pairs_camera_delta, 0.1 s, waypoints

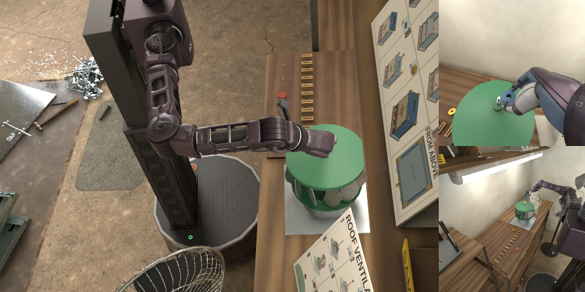R 262 -10 1318, 27 13 95, 95 10 -29, 12, tips 13 22 105, 12 55 105, 6 37 53, -8 36 47, -19 35 43. Base. Camera 1356, -18 -61 -77

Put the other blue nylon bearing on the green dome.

position x=+2 y=+3 z=+1 rotation rx=-0.2 ry=+0.2 rz=+0.6 grip=-12 thumb thumb_x=+1 thumb_y=+9 thumb_z=-2 index index_x=+2 index_y=-9 index_z=-3 middle middle_x=+0 middle_y=+1 middle_z=+1 ring ring_x=+0 ring_y=+0 ring_z=+0 little little_x=+0 little_y=+0 little_z=+0 | base forward=+0 left=+0 turn_left=+0.0
